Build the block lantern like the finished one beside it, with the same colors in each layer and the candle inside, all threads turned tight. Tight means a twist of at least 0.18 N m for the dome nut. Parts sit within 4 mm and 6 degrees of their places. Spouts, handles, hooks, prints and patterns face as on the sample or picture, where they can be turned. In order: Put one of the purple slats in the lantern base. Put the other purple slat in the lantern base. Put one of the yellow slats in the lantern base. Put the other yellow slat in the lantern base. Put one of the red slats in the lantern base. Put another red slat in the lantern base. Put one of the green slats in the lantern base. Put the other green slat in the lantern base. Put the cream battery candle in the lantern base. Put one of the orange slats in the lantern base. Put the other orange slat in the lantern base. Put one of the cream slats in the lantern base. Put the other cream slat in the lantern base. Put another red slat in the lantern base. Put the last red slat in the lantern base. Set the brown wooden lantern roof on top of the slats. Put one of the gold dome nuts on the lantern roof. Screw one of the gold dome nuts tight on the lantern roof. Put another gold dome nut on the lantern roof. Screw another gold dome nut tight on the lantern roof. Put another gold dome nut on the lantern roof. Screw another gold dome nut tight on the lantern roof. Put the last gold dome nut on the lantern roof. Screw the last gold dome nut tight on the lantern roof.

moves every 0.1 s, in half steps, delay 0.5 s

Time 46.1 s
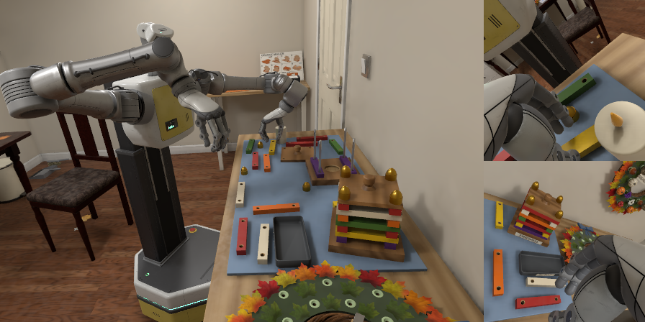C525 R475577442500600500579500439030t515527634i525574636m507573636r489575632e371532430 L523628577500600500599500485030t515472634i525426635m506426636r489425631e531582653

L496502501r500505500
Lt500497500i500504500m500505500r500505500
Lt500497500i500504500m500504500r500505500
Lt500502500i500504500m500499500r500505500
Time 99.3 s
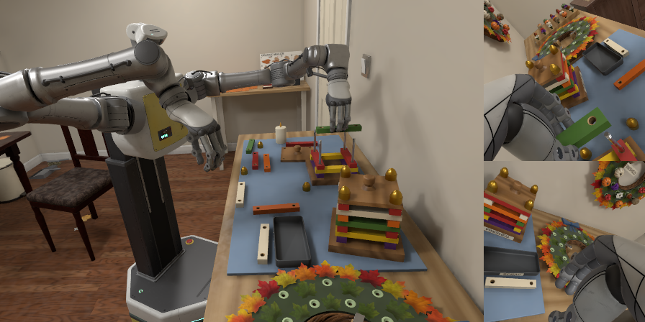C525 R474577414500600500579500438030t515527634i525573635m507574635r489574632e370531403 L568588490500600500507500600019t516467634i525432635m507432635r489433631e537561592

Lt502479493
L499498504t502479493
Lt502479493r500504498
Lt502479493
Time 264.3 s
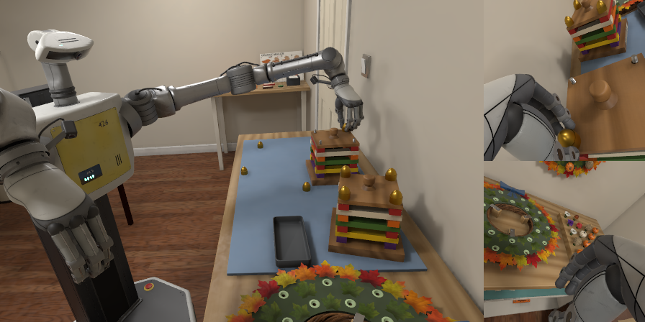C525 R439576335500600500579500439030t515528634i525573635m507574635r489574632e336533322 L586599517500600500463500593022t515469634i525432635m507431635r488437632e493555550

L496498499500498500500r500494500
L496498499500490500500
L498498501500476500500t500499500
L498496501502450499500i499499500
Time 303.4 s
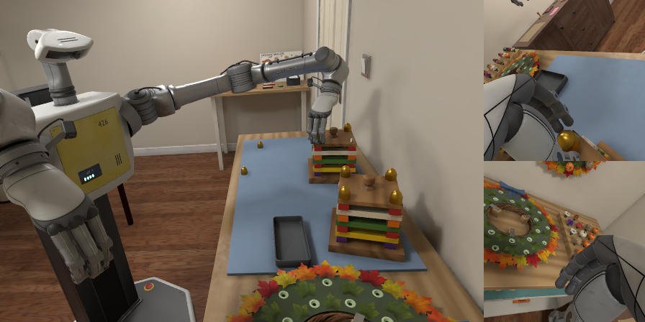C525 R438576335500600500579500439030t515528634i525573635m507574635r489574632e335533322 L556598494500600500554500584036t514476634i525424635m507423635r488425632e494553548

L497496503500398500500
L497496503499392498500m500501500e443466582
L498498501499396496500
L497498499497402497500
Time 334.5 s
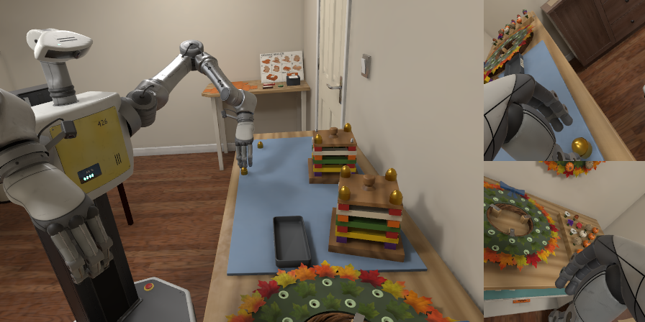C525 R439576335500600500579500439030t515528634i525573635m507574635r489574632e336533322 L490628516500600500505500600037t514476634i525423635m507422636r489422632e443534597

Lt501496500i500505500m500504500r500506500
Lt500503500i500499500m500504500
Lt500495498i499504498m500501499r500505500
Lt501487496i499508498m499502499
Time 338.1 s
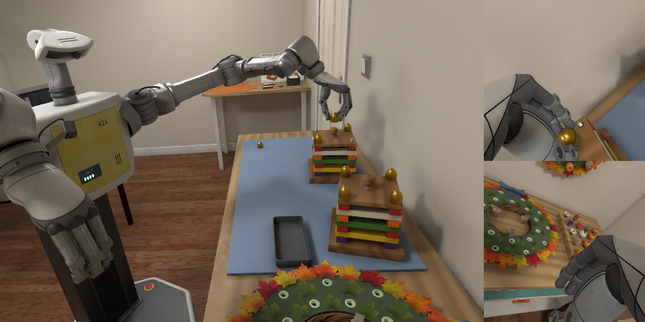C525 R439576335500600499579500439030t515528634i525573635m507574635r489574632e336533322 L574581493499600499401499515018t516467634i526432636m507433635r489438632e489550558

Lt500484495
L498498501t500484495
L498500501t500484495
L497510503t500484495
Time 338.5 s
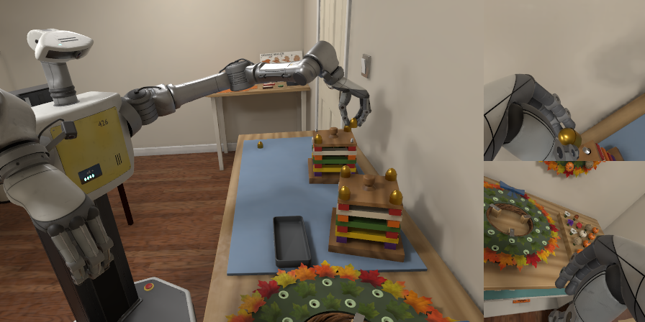C525 R439577335500600500579500439030t515528634i525573635m507574635r489574632e335533322 L584587490500600499400500504018t516467634i526432636m507433635r489438632e492552551

L495520504t500484495
L495530504t500484495
L497532503t500484495
L498526501t500484495
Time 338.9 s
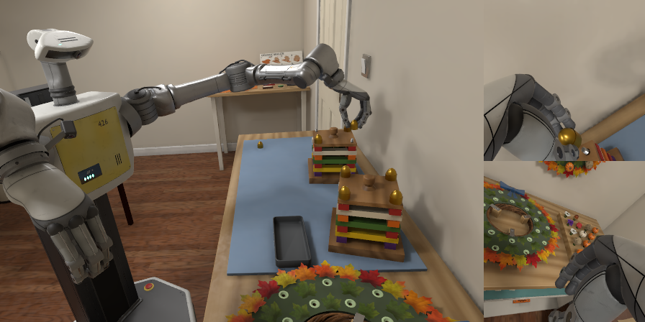C525 R438576335500600500579500439030t515528634i525573635m507574635r489574632e335533322 L584587490500600499400500504018t516467634i526432636m507433635r489438632e492552551

L498516501t500484495
L496510501t500484495
L496510501t500484495
L498512501t500484495i498513496
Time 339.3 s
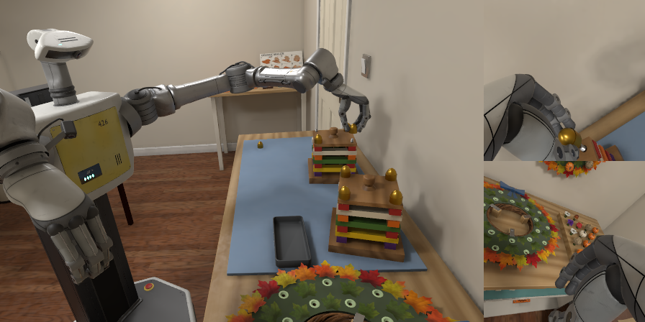C525 R438576335500600500579500439030t515528634i525573635m507574635r489574632e335533322 L583591490500600500400500504018t516467634i526432636m507433635r489438632e492554553

L498512501t500484495
Lt500484495
Lt500483495
Lt500484495
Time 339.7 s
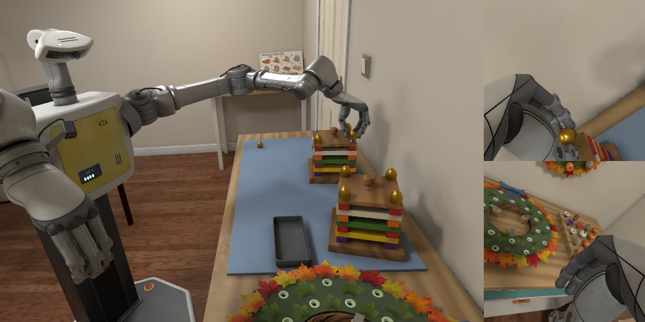C525 R439577335500600500579500439030t515528634i525573635m507574635r489574632e335533322 L583596490500600500400500504018t516467634i526432636m507433635r489438632e492556553

Lt500483495
L498502501501504502500t500483495
L498502501501524502500t500483495
L498502501500548500500t500483495
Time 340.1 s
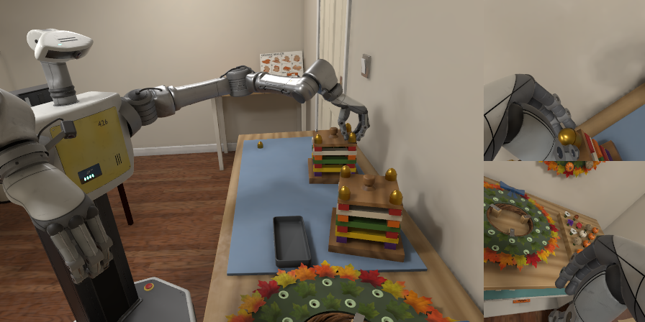C525 R438576335500600500579500439030t515528634i525573635m507574635r489574632e335533322 L583598490500600499400500504018t516467634i526433636m507433635r489438632e492557553

L498502501500574500500t500484495
L499502503500594500500t500483495
L499502503500602500500t501484495
L501502502500602500500t501484495
L500502500500594500500t501484495
L500502500500582500500t500485496i498511496m500502500
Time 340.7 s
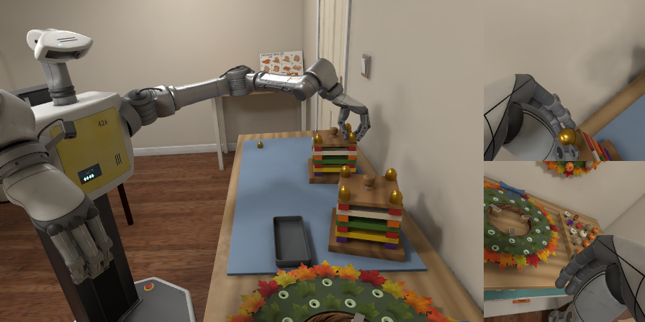C525 R438577335500600500579500439030t515528634i525573635m507574635r489574632e336533322 L583598490500600500402500522018t516467634i526433636m507433635r489438632e491558555

L498502501500560500500t500493499i499505499m500501500
L497502499501534502500t500499500i500499500m500499500
L496502501501514502500t500500499r500499500
Lt500500499i500499500m500499500
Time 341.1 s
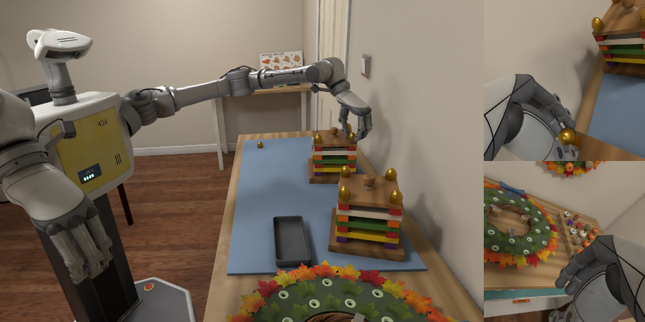C525 R438576335500600500579500439030t515528634i525573635m507574635r489574632e335533322 L584598490500600501441500581018t516467634i526432636m507433635r489438632e493559551

Lt500500499i500499500m500498500r500498500
Lt500502500i500498500m500497500r500497500
L496498499t499505500i500494499m500494500r500493500
Lt499507500i499493499m500493500r500490500
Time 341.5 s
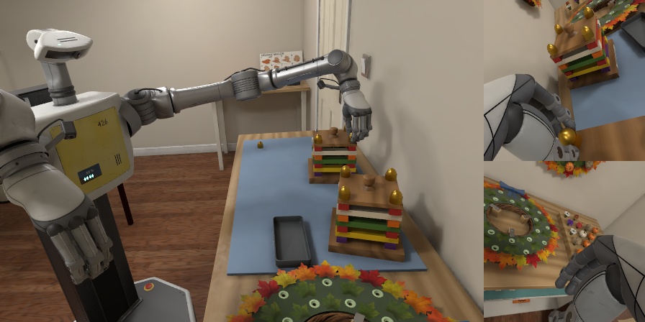C525 R438577335500600500579500439030t515528634i525573635m507574635r489574632e336533322 L584598490500600500482500598020t515468635i526432636m507433635r489438632e498558534

Lt499504500i499495500r500490500
L496498499r500493500
hold
hold
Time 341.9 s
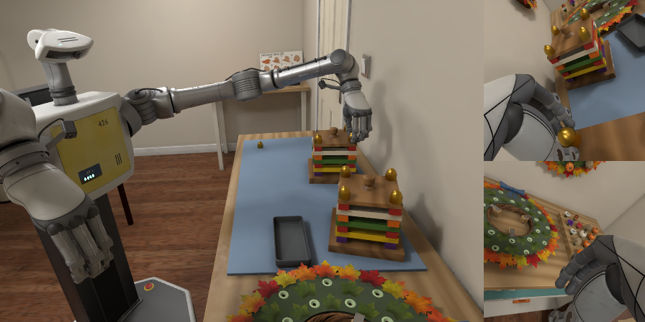C525 R438576335500600500579500439030t515528634i525573635m507574635r489574632e335533322 L584599490500600500483500599023t515469634i526430636m507431635r489435632e498558533

L494498500500486500500
L494498500500468500500e483504559
L494498502500438500500
L494498502500414500500
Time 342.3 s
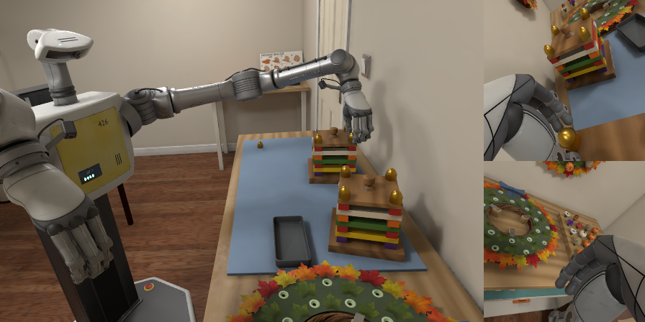C525 R439576335500600500579500439030t515528634i525573635m507574635r489574632e335533322 L584599490500600500483500599036t514475634i525423636m507424635r489423632e498558533

L494498500499402498500
L495498498497400499500
L497498497497400497500
L499498498499400498500
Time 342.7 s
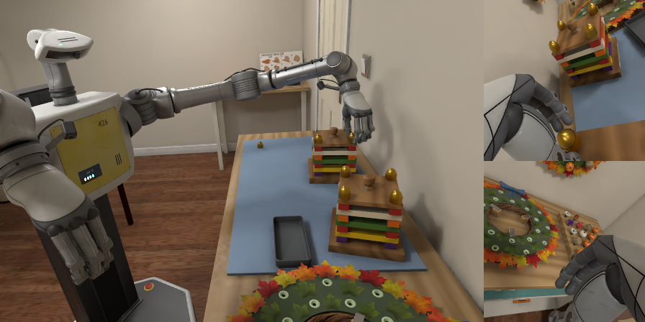C525 R439577335500600500579500439030t515528634i525573635m507574635r489574632e335533322 L584599490500600501467499594036t514475634i525423636m507424635r489423632e495558545

L500498500501398497500e517496460
L500498500501398497500t500499500i500502500m499501500r500503500
L497496499502398499500t501495500i500506500m499505500r500506500
L497496499502402499500t501492501i500509500m500508501r500509500
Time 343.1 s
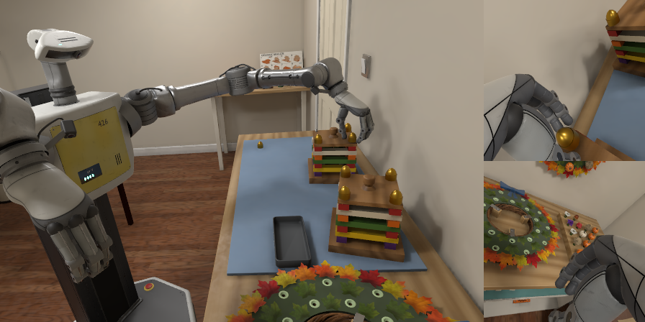C525 R438576335500600500579500439030t515528634i525573635m507574635r489574632e336533322 L583599490499600500413499549036t514475634i525423636m507424635r489423632e491556556

L497496499502420499500t502490501i500506500
L496498501502442499500t501497500i500506500m500505500r500506499
L497498503503468501500t500499499i500502500m500502499r500504500
L497498503503492501500t501493498i499505499m500504498r500505500
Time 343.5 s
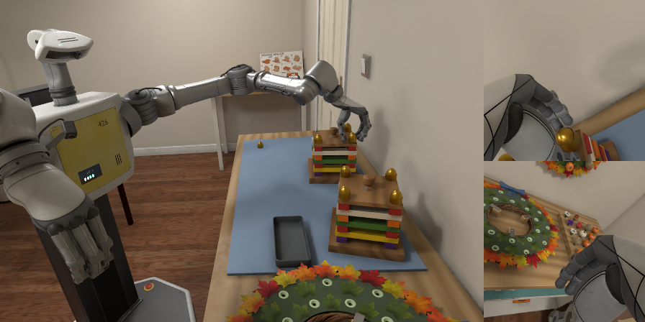C525 R439577335500600500579500439030t515528634i525573635m507574635r489574632e336533322 L583599490500600499401500485035t514475634i525423636m507424635r489423632e493556550

L496498501500522500500t501486496i499507497m500505497e498496513
L496498501500548500500t501487496m500505498
L496498501500576500500t501489497i499506498
L498498501500600500500t501488496i499507498e477494577
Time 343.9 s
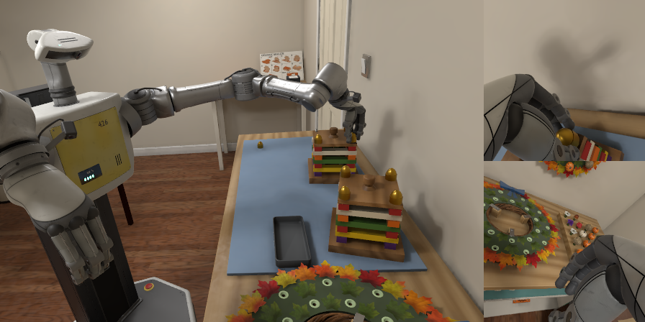C525 R439577335500600500579500439030t515528634i525573635m507574635r489574632e335533322 L583599490501600499428500430021t515468635i525432636m507430636r489433631e498558533

L498496501498610501500t501486496i498508498m500506498
L498496501498612501500t501484495i499509497
L498496501497608499500t501485495
L498496501497604499500t501484495
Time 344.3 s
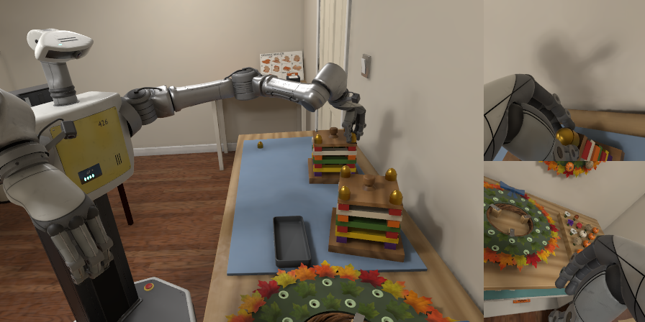C525 R438576335500600500579500439030t515528634i525573635m507574635r489574632e335533322 L583599490500600500414500448019t516466634i525433635m507431636r489437632e496557542

L498496501497602499500t501484496m500507498
L500496500498602501500t501484496
L499496498498594501500t501484495
L499496498498584501500t501485495i498507498m500506498
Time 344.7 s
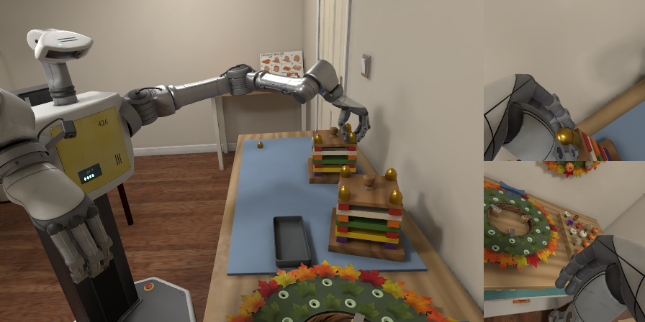C525 R438576335500600500579500439030t515528634i525573635m507574635r489574632e335533322 L583599490499600501403499525018t516466634i525433635m507431636r489438631e491556555

L497496497498562501500t500492498i499503499m500503499
L495496498500536500500t500500501i501500500m500499500
L495496498500516500500t500501500i500499500r500499500
Li500499500m500499500
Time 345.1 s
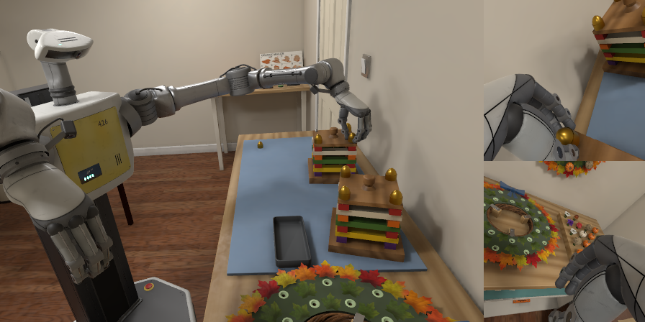C525 R438576335500600500579500439030t515528634i525573635m507574635r489574632e335533322 L583599490500600501439499580018t516467634i526434635m507431636r489438631e493558552

Lt500499499i500498500m500499500r500498500
Lt500500499i500498500m500498500r500498500
Lt499503500i500495500m500495500r500494500
Lt499506499i500493500m500493499r500490500
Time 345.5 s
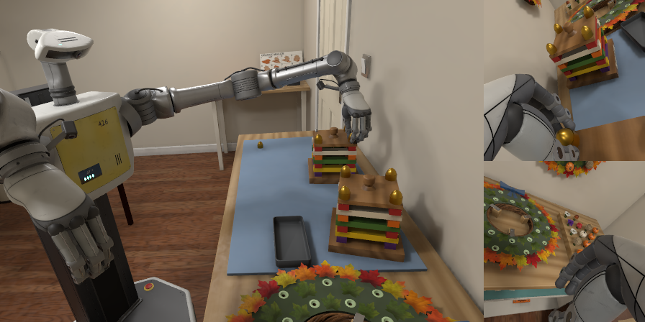C525 R439577335500600500579500439030t515528634i525573635m507574635r489574632e336533322 L583599490501600500483500598021t515469635i526433635m507431636r489438631e498558535

L496498501i499494500r500490500
Lt500503500m500498500r500492500
L496498501500494500500r500496500
L496498501500480500500t500499500i500499500e497498527
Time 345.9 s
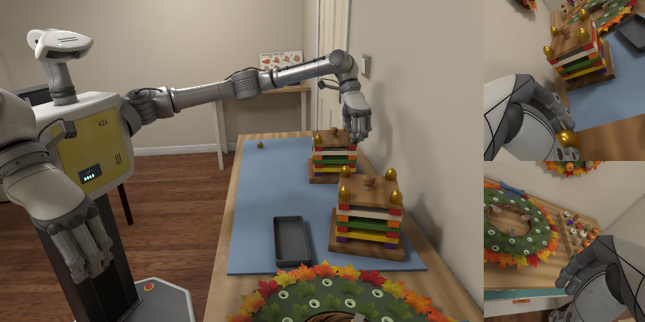C525 R439576335500600500579500439030t515528634i525573635m507574635r489574632e335533322 L583599490500600500484500599024t515470634i526431635m507430636r489436631e498558535

L497498503500458500500t500499500
L497498503500428500500
L496498501499406498500
L496498499499398498500
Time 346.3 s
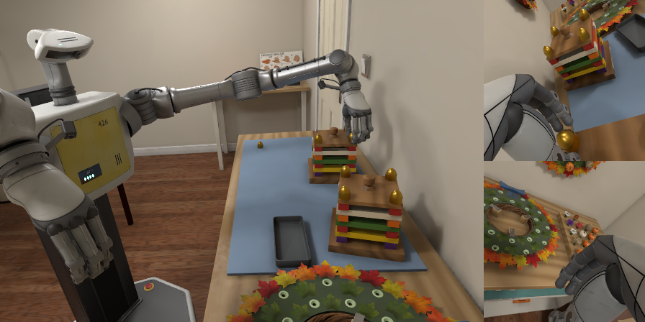C525 R438576335500600500579500439030t515528634i525573635m507574635r489574632e335533322 L583599490500600500484500599036t514476634i525424635m507423635r489424632e498558535

L495498498497398499500
L497498497499400498500
L500498500499400498500e512498474
L500498500499398498500
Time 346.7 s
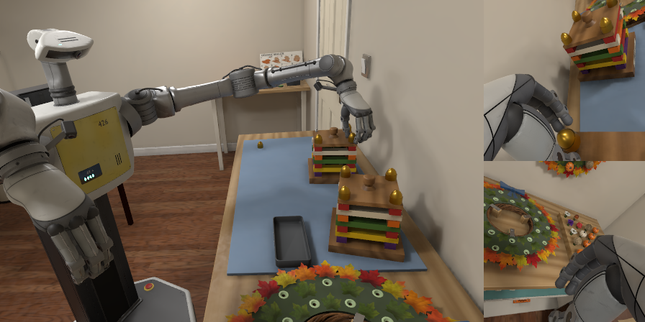C525 R439576335500600500579500439030t515528634i525573635m507574635r489574632e335533322 L583599490499600501454499589036t514475634i525423635m507423635r489423632e494557547

L500496500501396497500t500498500i500502500m500504500r500504500
L498496501502398499500t501494500i500506500m500507500r500507500e532502412
L498496501502408499500t501491500i500509500m500510499r500510500
L498494501504426499500t501491500i500509500m500506499r500506500
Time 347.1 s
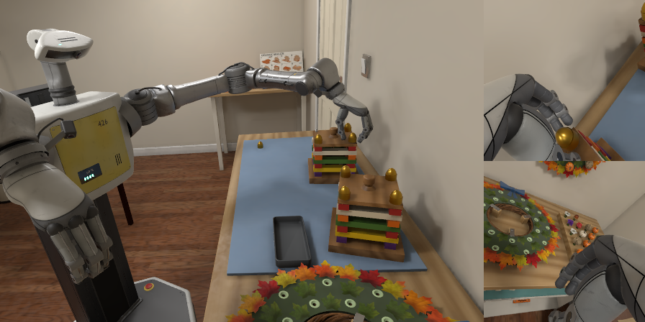C525 R438576335500600500579500439030t515528634i525573635m507574635r489574632e336533322 L583599490499600500406499533036t514475634i525423635m507423635r489423632e491555556

L496496501504452499500t500497500i500504500m500504500r500505500
L496498501502478499500i499500500m500501500r500504500
L496498501501504502500t500493498i499503499m500503499
L497498503501530502500t501488497i499506498m499505498
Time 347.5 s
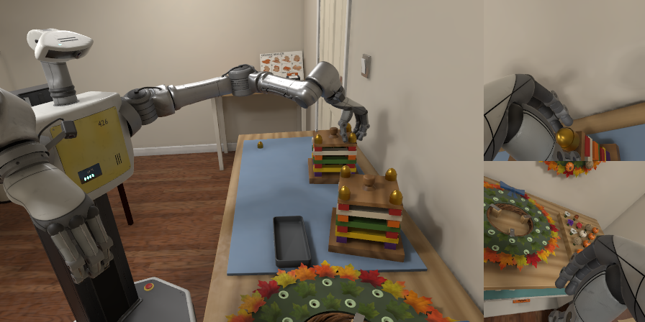C525 R439577335500600500579500439030t515528634i525573635m507574635r489574632e336533322 L583599490499600498413499452027t515471634i525427635m507429636r489428632e497555540

L499498503500560500500t501490497e489494551
L499498503500588500500t501488497i499507498
L496498501500606500500t501486496i499507498m500505498
L496498501497612499500t501485495i499508497e473496572
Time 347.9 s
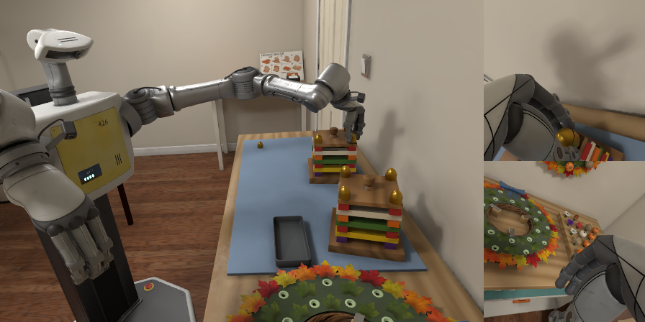C525 R439577335500600500579500439030t515528634i525573635m507574635r489574632e335533322 L583599490500600500430500429022t515469634i525431636m507431636r489435632e498556534

L498498501497612499500t501485495
L498496501497606499500t500486496m500506498
L498496501498602501500t500486496i499508498
L500496500498602501500t500486496
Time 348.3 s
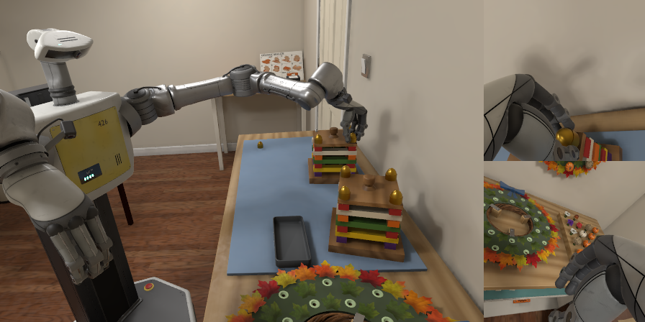C525 R438576335500600500579500439030t515528634i525573635m507574635r489574632e335532322 L583599490499600501404499472019t516467634i525432635m506432635r489436632e494555548

L500496500498602501500t500486496
L498496501497592499500t500485496
L497496499497578499500t500489497i499506498m500504498
L497496497498552501500t500496499i500502499m500501499
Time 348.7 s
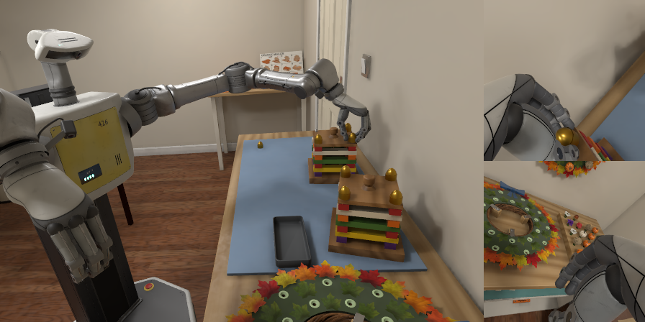C525 R438576335500600500579500439030t515528634i525573635m507574635r489574632e335533322 L583599490500600501409499541019t516467634i525432635m506432635r489436632e491554556

L497498497501526502500t500500499i500499500m500499500
L496496499500510500500t500500499r500499500
L496496499t500499500i500499500m500499500r500498500
Lt500499500i500498500m500498500r500498500
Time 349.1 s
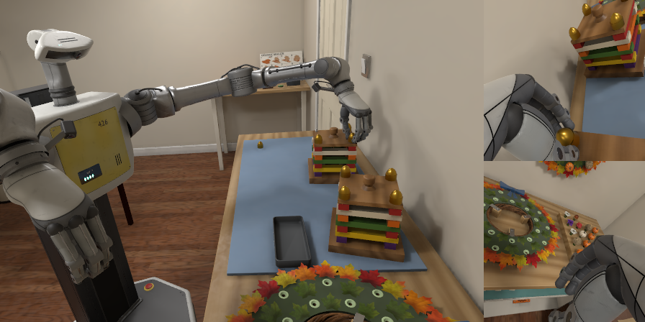C525 R438576335500600500579500439030t515528634i525573635m507574635r489574632e336533322 L583599490500600501459500591019t516468634i525433635m506432635r489436632e495557546

L496498499t500502500i500496500m500496500r500496500
Lt499505500i500493500m500493500r500492500
Lt499506500m500494500r500490500
Lt499503500r500492500
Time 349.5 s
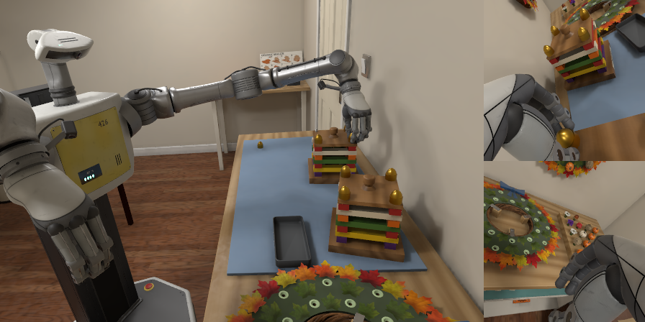C525 R439577335500600500579500439030t515528634i525573635m507574635r489574632e335533322 L583599490500600499484501599023t515470634i525432635m506431635r489436632e498557535

hold
L496498501500488500500t500499500
L498498501500472500500i500499500
L498498505502444499500e480494573
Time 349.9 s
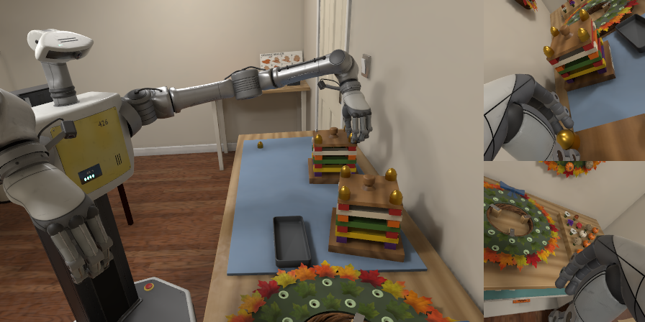C525 R438576335500600500579500439030t515528634i525573635m507574635r489574632e335533322 L583599490500600500484501599032t515474634i525426635m506426635r489429632e498557535

L497498503500418500500
L494498502497404499500
L496498499497400499500
L497498497499398498500
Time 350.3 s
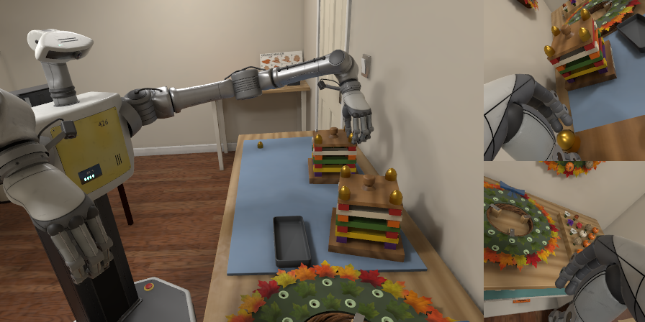C525 R439577335500600500579500439030t515528634i525573635m507574635r489574632e335533322 L583599490500600500477500597036t514476634i525424635m506423635r489423632e497558540

L499500496499398498500
L499498498499398498500e515494465
L500496500499398498500t500499500m500501500r500502500
L498496501502398499500t501496500i500503500m500504500r500505500
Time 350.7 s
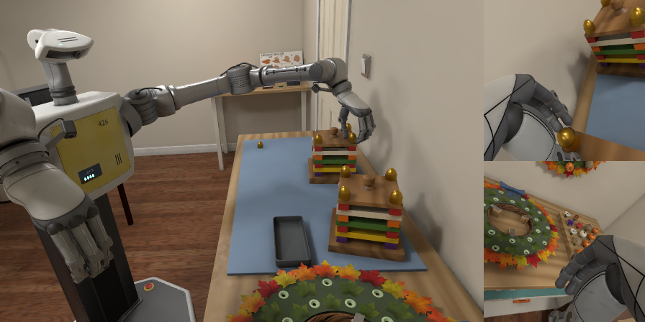C525 R438576335500600500579500439030t515528634i525573635m507574635r489574632e335533322 L583599490499600501432499573036t514475634i525423635m506423635r489423632e492555553

L498498501502400499500t501493500i500506500m500508500r500508500
L498496501504414499500t502490500i500509500m500510500
L498498501504436501500t501497500i500509500m500505500r500506500
L496498501503464501500t500502500i500504500m500504500r500504500e511502449
